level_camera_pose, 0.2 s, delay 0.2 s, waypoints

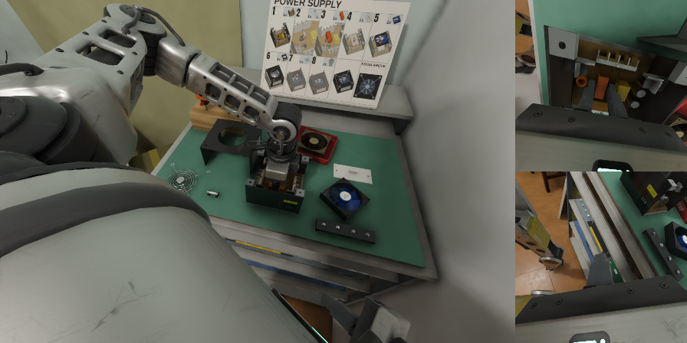R 142 477 53, -43 63 65, 45 -47 76, 0. L 53 459 327, 0 100 0, 25 0 97, 23. Base. Head 44 51. Camera 506, 0 78 63, 100 0 0
R535619263457563565545453576000 L513615332500600500525500597023 B500500500 E500500

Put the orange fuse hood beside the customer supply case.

L513615332501600500525500597023
